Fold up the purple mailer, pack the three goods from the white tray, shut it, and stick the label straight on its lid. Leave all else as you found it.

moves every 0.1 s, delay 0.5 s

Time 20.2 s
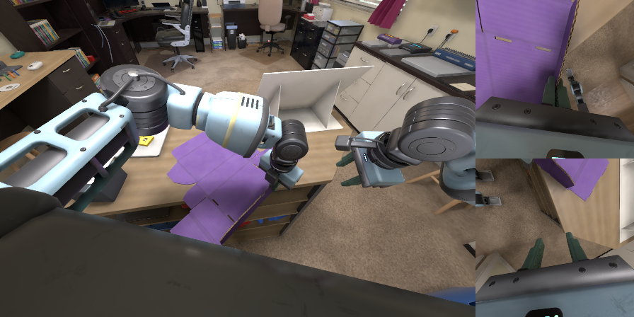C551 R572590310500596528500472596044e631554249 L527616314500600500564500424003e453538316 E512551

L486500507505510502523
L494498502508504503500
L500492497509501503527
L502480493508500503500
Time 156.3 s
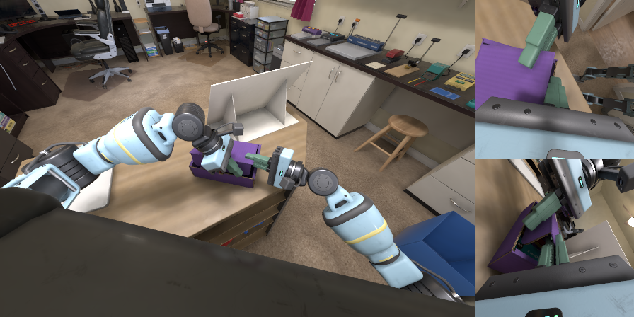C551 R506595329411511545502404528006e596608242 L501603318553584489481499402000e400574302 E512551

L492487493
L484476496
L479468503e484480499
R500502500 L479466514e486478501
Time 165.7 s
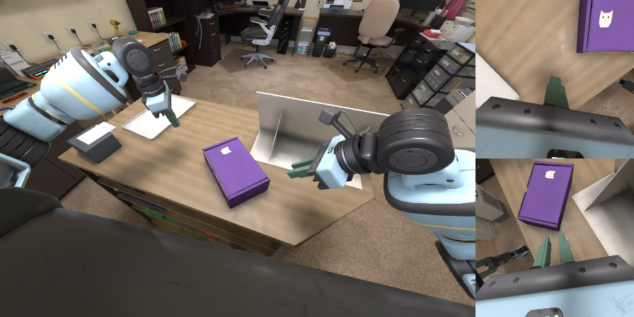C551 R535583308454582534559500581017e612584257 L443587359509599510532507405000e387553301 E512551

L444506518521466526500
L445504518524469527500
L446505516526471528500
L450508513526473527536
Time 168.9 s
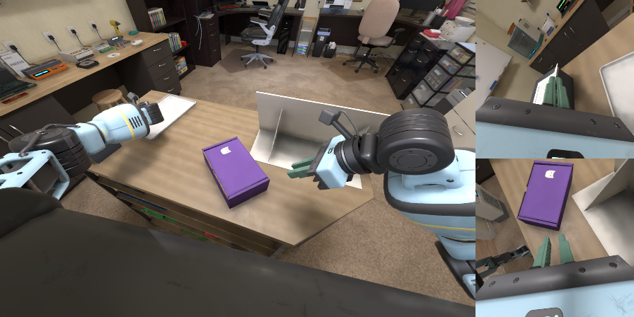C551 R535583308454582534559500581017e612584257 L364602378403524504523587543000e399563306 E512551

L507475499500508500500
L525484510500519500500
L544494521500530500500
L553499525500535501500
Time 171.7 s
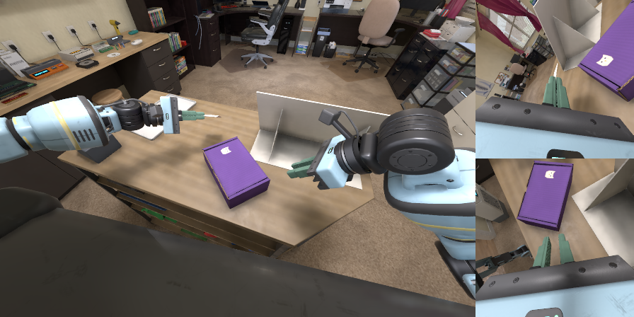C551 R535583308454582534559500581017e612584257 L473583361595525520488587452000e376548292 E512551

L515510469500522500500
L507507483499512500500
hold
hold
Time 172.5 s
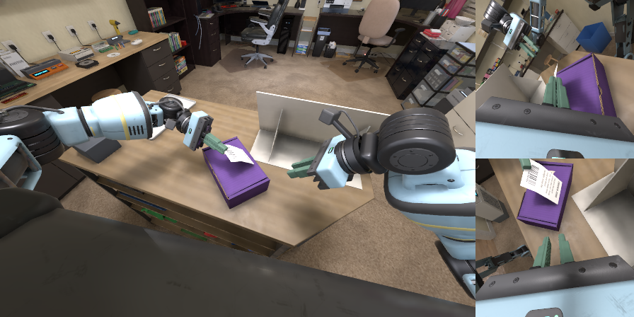C551 R535582308454582534559500581017e612584257 L490587328580524445457587475000e394552306 E512551

R478515514490511491500e481475530 L496515502
R479513513490511491500e482471530 L495517498
R479514513490512491496e476476528 L493519496
R478513513490512491500e473477526 L492518496
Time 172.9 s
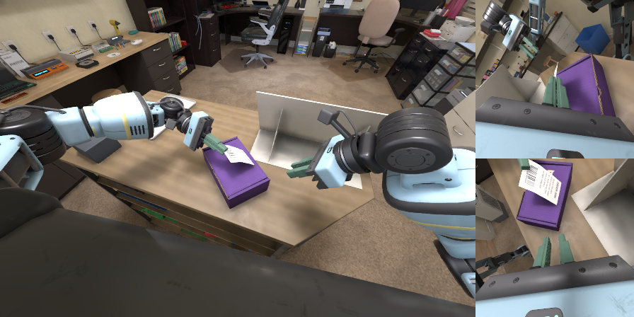C551 R532584310458585533563501578011e606583263 L490587329579524444456587476000e396552307 E512551

R478513513490511492495e471475524 L493517497
R478514513490511492500e469477522 L495516498
R479513514490510492500e466478520 L497513498
R479512522491507492500e461481518 L498509498
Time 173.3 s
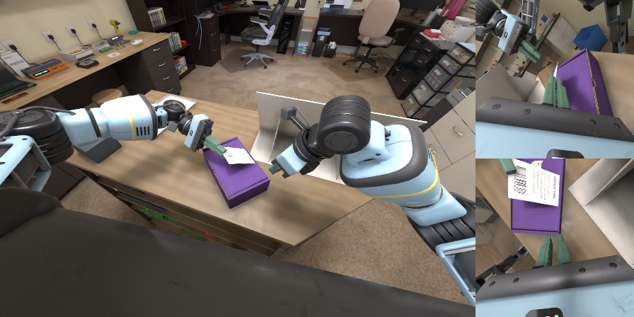C551 R523591316475594524575503566005e597573276 L488594330578524443456587477000e397554307 E512551

R479510531493503493500 L499504499
R480512532494500495500
R484513526496500496500
R491514515498500498500
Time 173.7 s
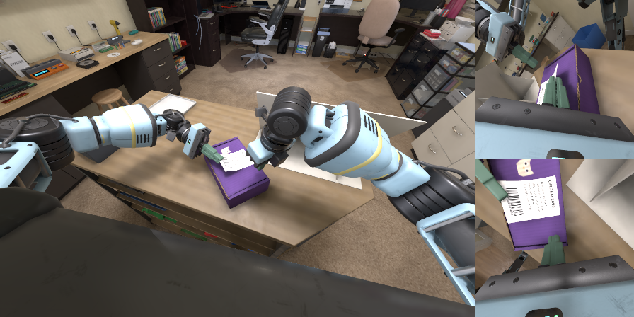C551 R514597322491599513586501552000e584563285 L485601329579524443456587477000e396557306 E512551

R497513506
R500509501
hold
hold
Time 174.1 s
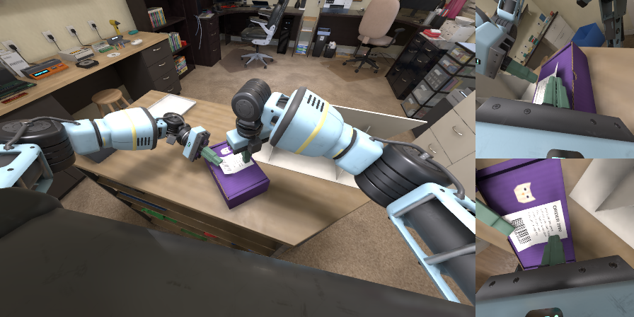C551 R506602334501600502588498547000e566558290 L485602328578524443456587476000e396558306 E512551

L500498500500500500510
L499496500501500500514
L492495496
R501503500 L483495493
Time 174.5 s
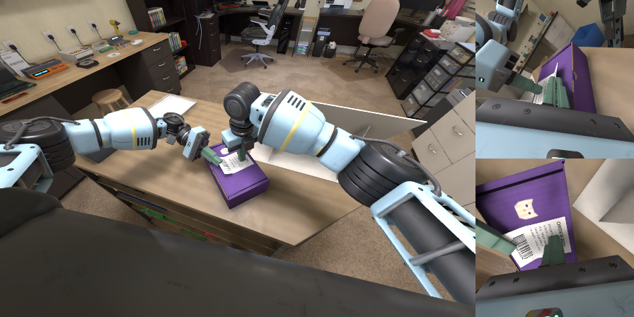C551 R504605337502600501588497547000e564559290 L485602328578525443456587477000e396558306 E512551

L476492494
R501503500 L472488498499500500506
L467482507
L464476516500500500506
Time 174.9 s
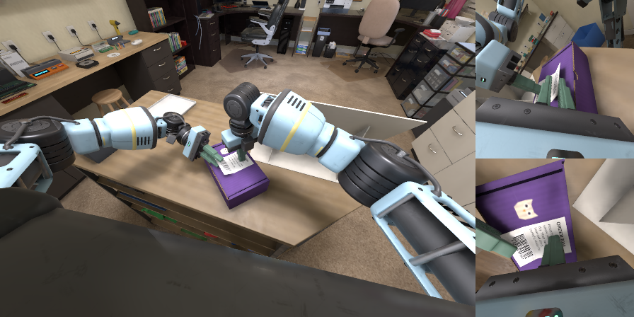C551 R504605337502600501588497547000e563559290 L485601328578525443456587477014e395557305 E512551

L463473520
L465474519500501500504
R500501499 L470478516e497488499
R497498498 L477483512
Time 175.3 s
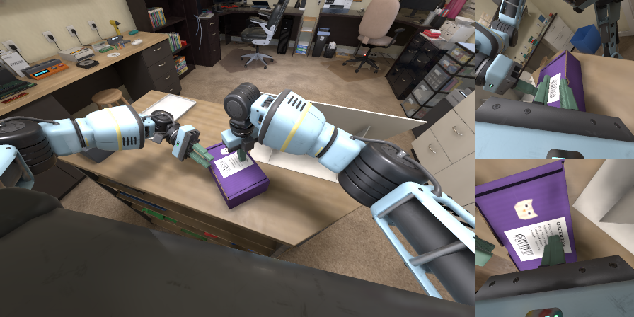C551 R504606337502600501588497547000e564559290 L476598326578525443456587477020e388555302 E512551

R491495495 L488491506500500500500
R485493492500499500510 L496497502
R482496489500500500508
R482500489500500500514
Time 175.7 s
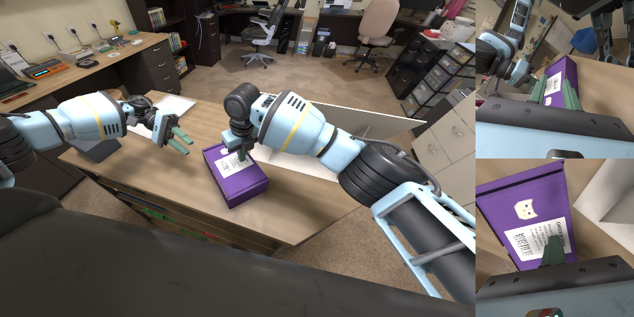C551 R504606337502600501588497547000e564559290 L459586334578525443456587477030e384549299 E512551

R488504493
R496506498
R499507500
R500506500
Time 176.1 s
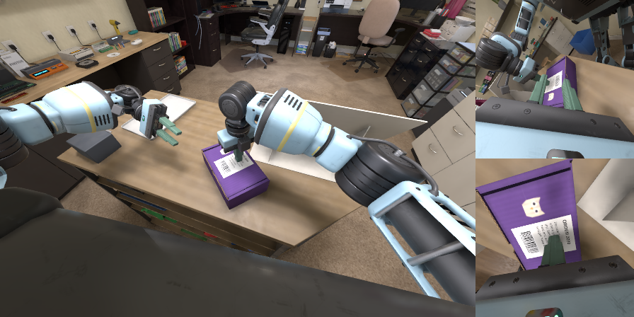C551 R500603334502600501588497548006e560559290 L454583336578525443456587477030e383548299 E512551

R500502500
R500499500500500500511
R500496500 L500500500
R500493500500500501536
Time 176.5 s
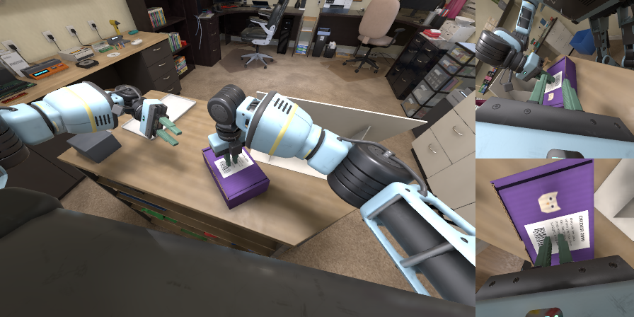C551 R496605332503600501588497548014e558560290 L454583336578525443456587477030e383548299 E512551

R500497500
R500503500
R500507500
R500506500
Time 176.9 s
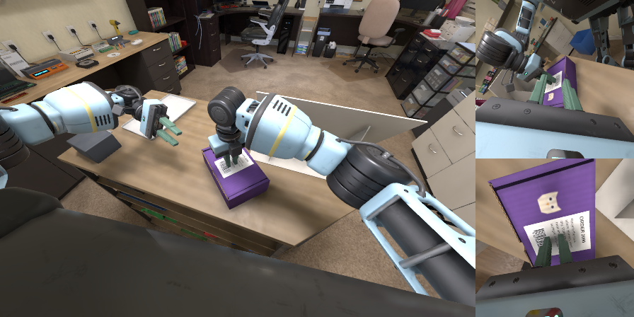C551 R495605332503600502588497548022e558560290 L454583336578525443456587477030e383548299 E512551

hold
R500500500500500500507
R500497500
R501494501499500500528
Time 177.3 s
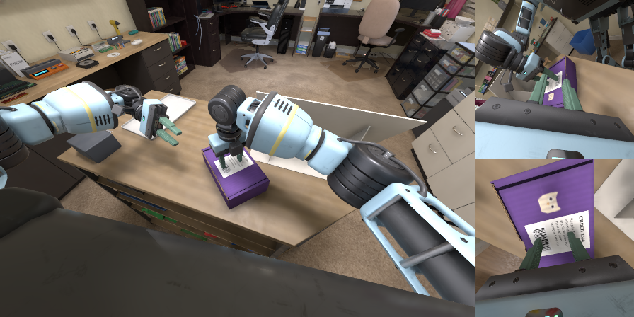C551 R495605332502600502588498548050e558560290 L454583336578525443456587477030e383548299 E512551

R501496500
R500501500500500500500
R499506500
R500507500
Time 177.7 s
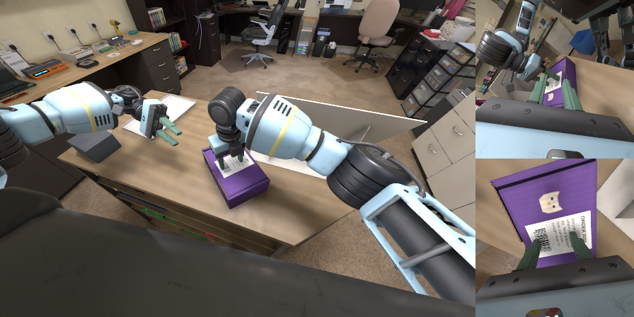C551 R495605332502600502588497548057e558560290 L454583336578525443456587477030e383548299 E512551

R500503500
R500496499e502494501
R502481497
R505468494501500501500
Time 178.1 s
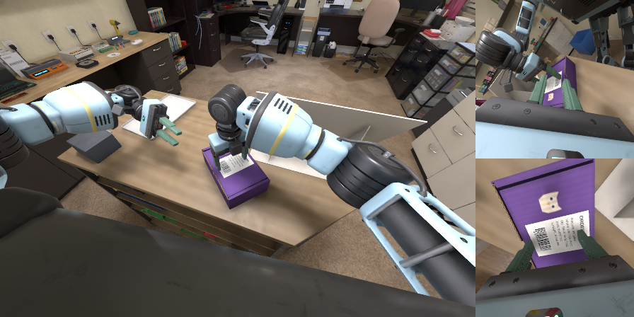C551 R496605332502600501588498548085e558560290 L454583336578525443456587477030e383548299 E512551

R511469486506500503500e528489501
R518477478510500506500e546490498
R524482470512500508500e555497493
R526484467513500508500e553503488
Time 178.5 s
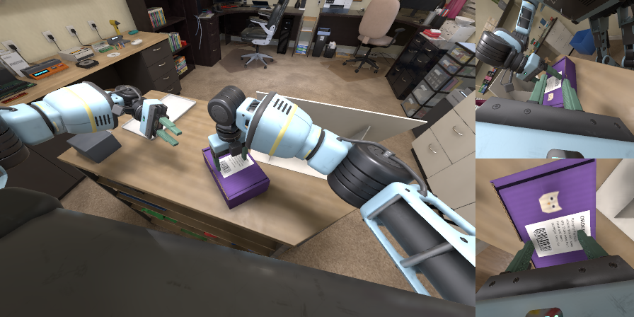C551 R496602331502600501588497548085e559558290 L454583336578525443456587477030e383548299 E512551

R526485465514500508500
R526484465514500509500
R526485465513500509500
R526484466513500508500
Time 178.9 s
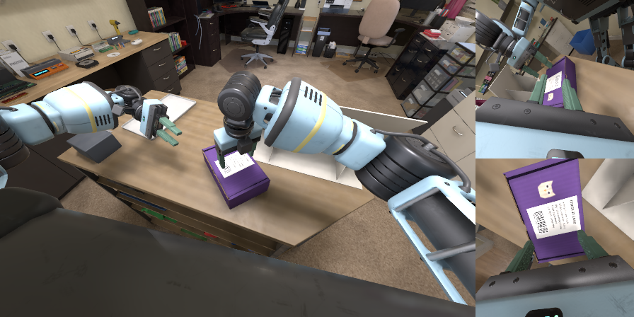C551 R501592324496599512588498548085e570555290 L454583336578525443456587477030e384548299 E512551

R518489476509500505500
hold
R500500499500500501500
hold
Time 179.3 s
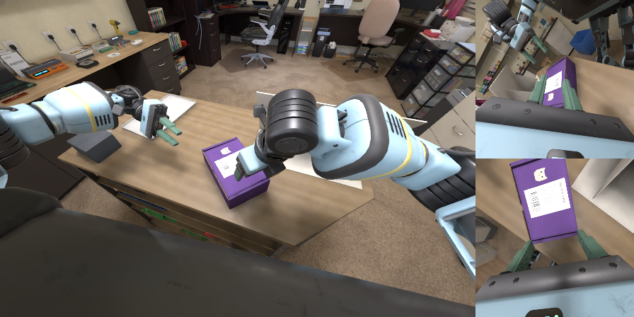C551 R512586309484593532588499548085e592556284 L454583336578525443456587477030e383548299 E512551

hold
R500500500
hold
hold
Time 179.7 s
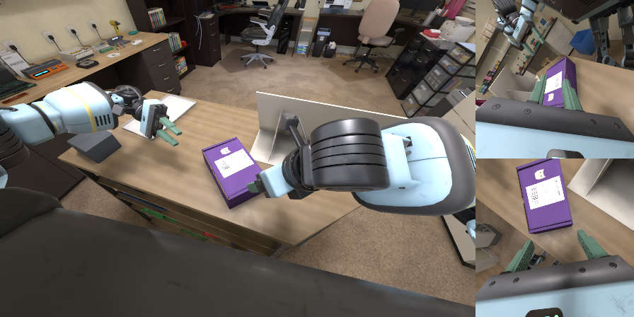C551 R518582301477588541588500548085e603558278 L454583336578525443456587477030e383548299 E512551

R499500501
hold
hold
hold
hold
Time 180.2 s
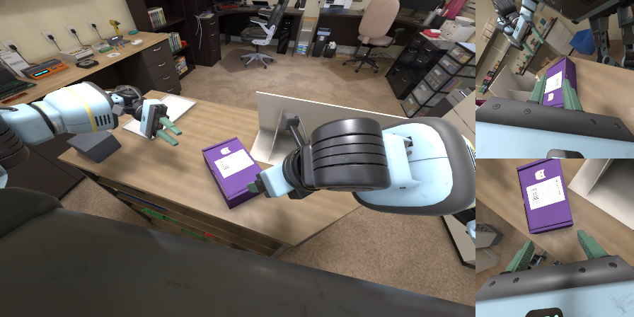C551 R518582301477588541588500548085e603558278 L454583336578525443456587477030e383548299 E512551

hold
hold
hold
hold
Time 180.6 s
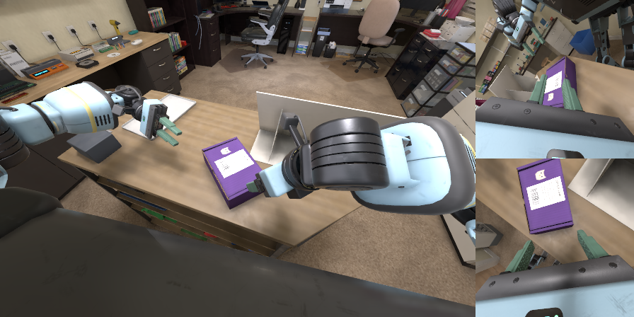C551 R518582301477588541588500548085e603558278 L454583336578525443456587477030e383548299 E512551

hold
hold
hold
hold
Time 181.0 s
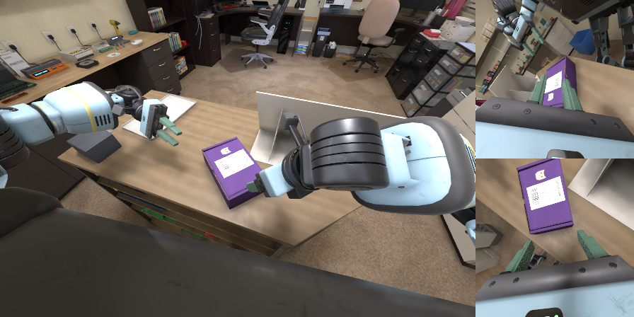C551 R518582301477588541588500548085e603558278 L454583336578525443456587477030e383548299 E512551

hold
hold
hold
hold
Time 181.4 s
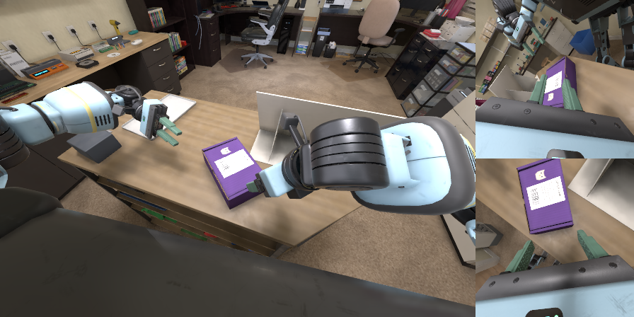C551 R518582301477588541588500548085e603558278 L454583336578525443456587477030e383548299 E512551

done
